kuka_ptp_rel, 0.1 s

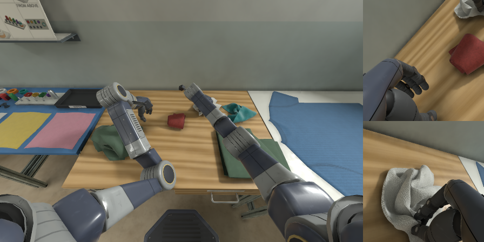R joints -5 64 -42 34 -2 -78 74, 709 -129 159, 4 -5 -100, 73 -68 6, 3, tips 17 32 125, 22 51 126, 8 49 126, -13 46 122, -28 49 110. L joints -34 49 49 100 -17 -99 -38, 548 171 265, 2 0 -100, -96 26 -2, 35, tips 15 -22 124, 21 -72 125, 4 -72 125, -13 -72 122, -27 -74 110. Torso joints 527. Base. Head 0 49. Camera 113 0 726, 66 0 -75, 0 -100 0

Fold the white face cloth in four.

R: PTP_REL {A1 1.33, A2 -0.28, A3 -0.76, A4 3.70, A5 0.47, A6 -1.65, A7 -1.25}
R: GRIP(0.0)
L: PTP_REL {A1 -0.02, A2 -0.05, A3 0.02, A4 -0.02, A5 0.02, A6 0.06, A7 0.01}
L: GRIP(35.6)
